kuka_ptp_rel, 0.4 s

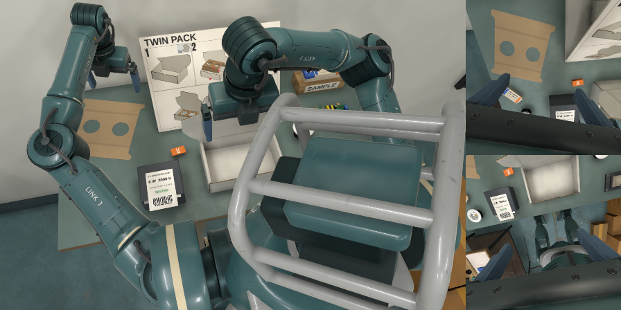R joints 110 -1 -61 94 -66 115 -74, 282 56 395, 0 0 -100, 0 -100 0, 110. L joints 96 35 -84 55 -91 102 1, 593 309 229, -2 0 -100, -32 -95 0, 110. Torso joints 427. Base. Camera -53 182 930, 46 -16 -87, -24 -97 5

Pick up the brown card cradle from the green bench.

R: PTP_REL {A1 0.01, A2 -0.06, A3 -0.02, A4 -0.14, A5 -0.03, A6 0.03, A7 -0.07}
L: PTP_REL {A1 -2.01, A2 0.79, A3 -0.34, A4 1.45, A5 -0.50, A6 -2.00, A7 0.54}
L: GRIP(70.0)
